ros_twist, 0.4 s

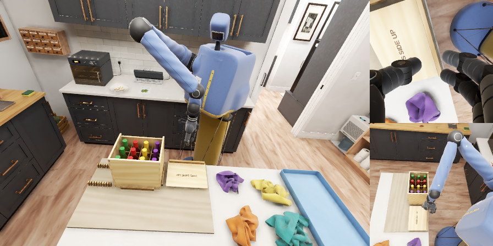R 458 184 256, 0 -1 -100, -90 -43 1, 28, tips 0 -26 177, 15 24 178, -15 25 178. Base. Camera 1115 705 1016, -61 -53 -59, -70 70 9

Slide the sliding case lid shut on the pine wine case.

twist: {linear: {x: -0.001, y: -0.003, z: -0.153}, angular: {x: 0.00, y: 0.00, z: 0.66}}
gripper: {position: 0.027}
thumb: {thumb_x: 0.000, thumb_y: 0.000, thumb_z: 0.000}
index: {index_x: 0.000, index_y: 0.000, index_z: 0.000}
middle: {middle_x: 0.000, middle_y: 0.000, middle_z: 0.000}
cmd_vel: {linear: {x: 0.000, y: 0.000}, angular: {z: 0.000}}
